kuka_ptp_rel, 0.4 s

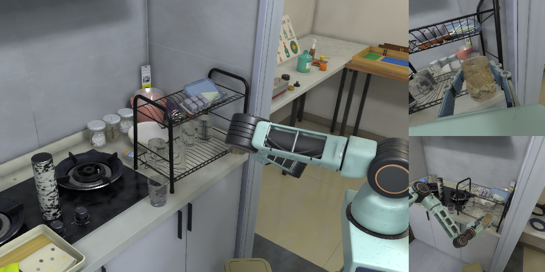R joints 10 89 -50 113 15 -87 -127, 448 -503 133, 76 -64 -6, -64 -77 1, 68. Torso joints 434. Base. Camera 270 849 860, 20 -86 -48, -97 -25 4

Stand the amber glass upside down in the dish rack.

PTP_REL {A1 2.91, A2 0.30, A3 -1.36, A4 -12.23, A5 -1.69, A6 9.69, A7 -1.63}
GRIP(57.9)
SET_torso({t1 0.9})
